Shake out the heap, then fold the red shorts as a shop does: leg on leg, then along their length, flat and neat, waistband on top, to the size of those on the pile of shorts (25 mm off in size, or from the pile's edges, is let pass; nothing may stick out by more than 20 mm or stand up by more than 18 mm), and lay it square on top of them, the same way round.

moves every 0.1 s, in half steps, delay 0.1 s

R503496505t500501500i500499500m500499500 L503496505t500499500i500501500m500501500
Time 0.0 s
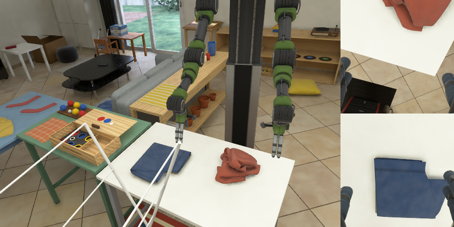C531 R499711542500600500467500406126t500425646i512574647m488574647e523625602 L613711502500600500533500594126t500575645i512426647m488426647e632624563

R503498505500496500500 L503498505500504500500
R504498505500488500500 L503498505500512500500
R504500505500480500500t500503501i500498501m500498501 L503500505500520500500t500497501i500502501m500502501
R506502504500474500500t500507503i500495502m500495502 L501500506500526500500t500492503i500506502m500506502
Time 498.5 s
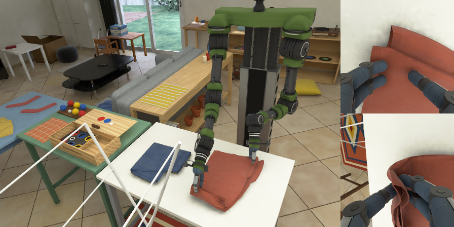C531 R510752476482589457534547582000t500495645i512510648m488511648e549690595 L596761533500600501479501402030t500524645i512477647m488478647e666716605

hold
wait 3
L501500502
L501502502
L501504502
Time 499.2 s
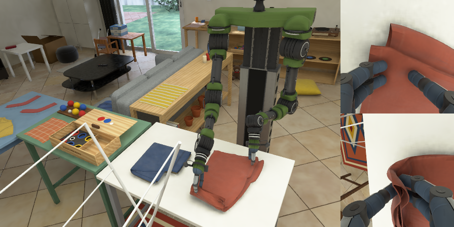C531 R510752476482589457534547582000t500495645i512510648m488511648e549690595 L595762533500600500479500402030t500524645i512477647m488478647e666716605

L501504502
L501506502
L501506502
L501506502
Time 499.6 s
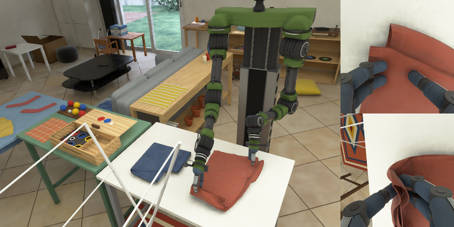C531 R510752476482589457534547582000t500495645i512510648m488511648e549690595 L595763533500600500479500402030t500524645i512477647m488478647e666716605

L501506502t500498500i500501500m500501500
L500504500t500497499i500503499m500503499
Lt500493498i500506498m500506498
L499500498t500490497i500509498m500509498
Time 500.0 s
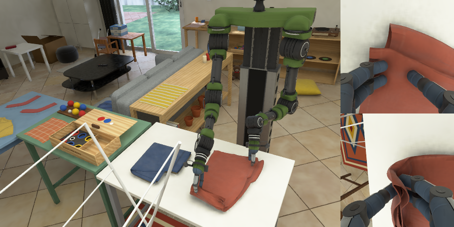C531 R510752476482589457534547582000t500495645i512510648m488511648e549690595 L595764533500600500479500402024t500521644i512480646m488480646e666716605

L498500496
L498502496t500494499i500506499m500506499
L498502496t500496499i500505499m500505499
L500502496t500496499
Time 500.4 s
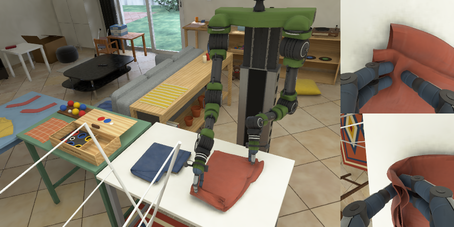C531 R510752476482589457534547582000t500495645i512510648m488511648e549690595 L595764532500600501479500402008t500513642i512487644m488487644e665717605

L500500496t500496499i500504499m500504499
L500502496i500503500
L498502496i500503500m500503500
L498502496t500498500m500503500
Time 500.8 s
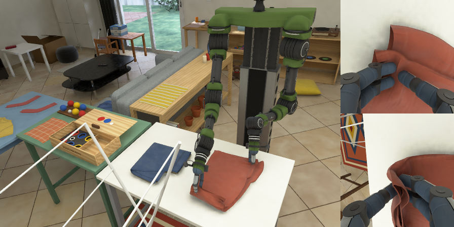C531 R510752476482589457534547582000t500495645i512510648m488511648e549690595 L595764532500600500479500402002t500509641i512491644m488490644e665717604

L498502496t500498500i500502500m500503500
L500502496t500497500i500502500m500504500
L500504496i500503499m500504499
L500504496t500497499
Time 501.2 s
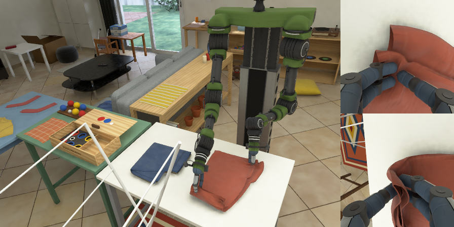C531 R510752476482589457534547582000t500495645i512510648m488511648e549690595 L595764531500600500479500402000t500508642i512492644m488491645e664717604

Lt500497499i500503499m500504499
L499502498
hold
hold
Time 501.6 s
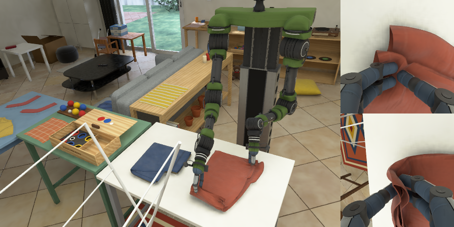C531 R510752476482588457534547582000t500495645i512510648m488511648e549689595 L595764530500600500479500402000t500508642i512492644m488492645e664717603

hold
Lt500496499i500503500
hold
Lm500504499
L501504502i500504499m500505499
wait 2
Lt500495499i500504499
L501498502t500493497i500506498m500507497
L500494500t500491496i500507497m500508497
L502488499i500508497m500508497
L502482499
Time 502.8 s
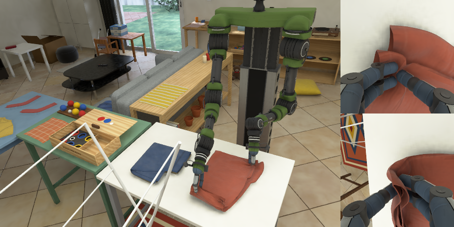C531 R510752476482589457534547582000t500495645i512510648m488511648e549690595 L594764530500600501479500402000t500507643i512493645m488494645e663717603

L504476500t500491496
L506476499
L507476497i500508497m500505498
L509478491
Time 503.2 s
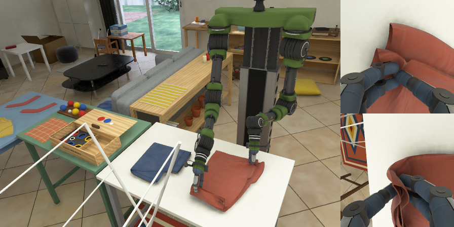C531 R510752476482589457534547582000t500495645i512510648m488511648e549690595 L595761530500600500479500402000t500506643i512493645m488497644e663717603

L512480488
L516484486
L516488486
hold
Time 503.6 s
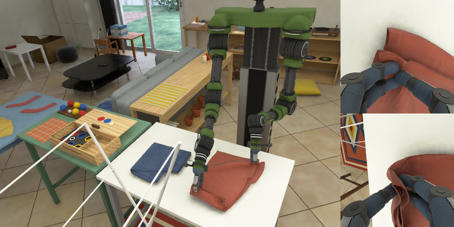C531 R510752476482589457534547582000t500495645i512510648m488511648e549690595 L597758528500600500479500402000t500506643i512493645m488497644e663717603

hold
hold
L501498502
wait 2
L500488500t500489495i500510496m500506497
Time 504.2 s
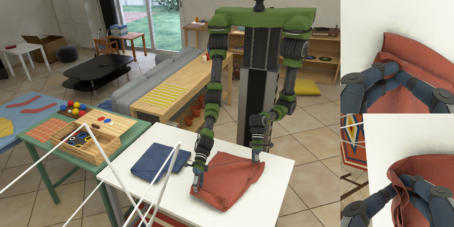C531 R510752476482589457534547582000t500495645i512510648m488511648e549690595 L598757526500600500479500402000t500506643i512493645m488497644e663717603

L499478498t500486493i500512495m500508496
L496468495m500509496
L495462494i500513495
L495456494t500486493
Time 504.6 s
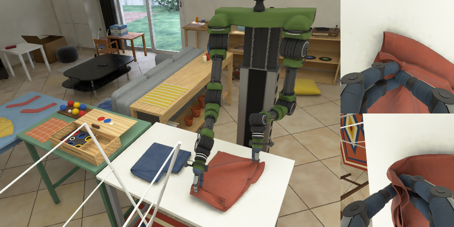C531 R510752476482589457534547582000t500495645i512510648m488511648e549690595 L597754526500600500479500402000t500506643i512493645m488498644e662717602

L496452491i500513494
L498450490i500514494m500508496
L497448488
L499448489
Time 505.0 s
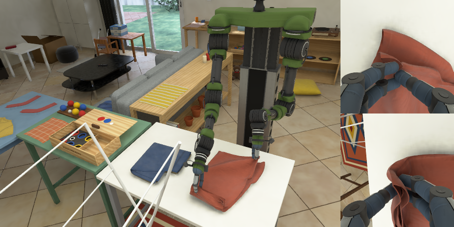C531 R510752476482589457534547582000t500495645i512510648m488511648e549690595 L597747524500600500479500402000t500506643i512493645m488499643e659717599

L500450487m500508496
L502450486t500485492
L503454488
L503458488
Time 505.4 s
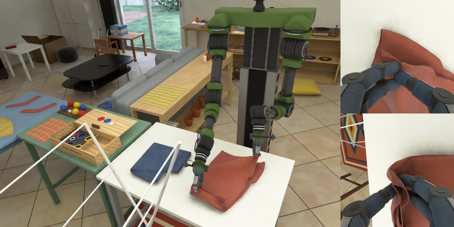C531 R510752476482589457534547582000t500495645i512510648m488511648e549690595 L597739522500600500479500402000t500506643i512493645m488499643e656717596

L504464489
L504476494
hold
hold
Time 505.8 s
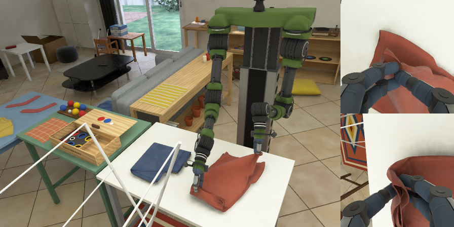C531 R510752476482589457534547582000t500495645i512510648m488511648e549690595 L597735520500600500479500402000t500506643i512493645m488499643e654716594

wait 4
L501498502
hold
L501502502
L504512505
L509524505
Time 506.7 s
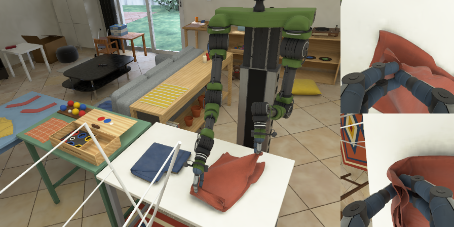C531 R510752476482589457534547582000t500495645i512510648m488511648e549690595 L597735520500600500479500402000t500506643i512493645m488499643e654716594

L511532506
L512538507
L512542507
L512546507
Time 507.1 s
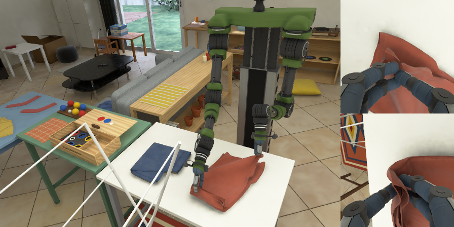C531 R510752476482589457534547582000t500495645i512510648m488511648e549690595 L598739520500600500479500402000t500506643i512493645m488499643e656717596

L514548507
L514550507
L514550507
L513550505
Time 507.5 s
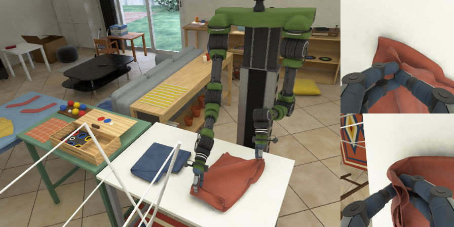C531 R510752476482589457534547582000t500495645i512510648m488511648e549690595 L600746521500600501479501402000t500506643i512493645m488499643e659717600

L511550506
L508548503
L504546500
L501542497
